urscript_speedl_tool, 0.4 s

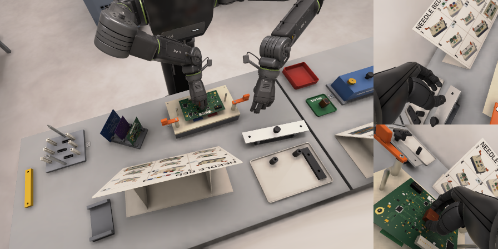R 18 698 465, 0 100 -1, 29 -1 -96, 17, tips 13 23 105, 20 53 106, 6 53 106, -9 36 47, -19 35 42. L 207 603 381, 0 100 0, 22 0 98, 16, tips 13 -25 104, 20 -54 106, 6 -54 105, -8 -34 56, -18 -32 50. Base. Camera 794, -6 89 46, 100 7 0

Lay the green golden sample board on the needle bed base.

speedl(in_tool([0.000, -0.001, 0.011, 0.00, 0.00, 0.00]), a=5) # right
rq_move(247) # right
set_thumb([0.000, 0.000, 0.000]) # right
set_index([0.000, 0.000, 0.000]) # right
set_middle([0.000, 0.000, 0.000]) # right
set_ring([0.000, 0.000, 0.000]) # right
set_little([0.000, 0.000, 0.000]) # right
speedl(in_tool([0.000, 0.000, 0.000, 0.00, 0.00, 0.00]), a=5) # left
rq_move(203) # left
set_thumb([0.000, 0.000, 0.000]) # left
set_index([0.000, 0.000, 0.000]) # left
set_middle([0.000, 0.000, 0.000]) # left
set_ring([0.000, 0.000, 0.000]) # left
set_little([0.000, 0.000, 0.000]) # left
set_base([0.000, 0.000, 0.000])
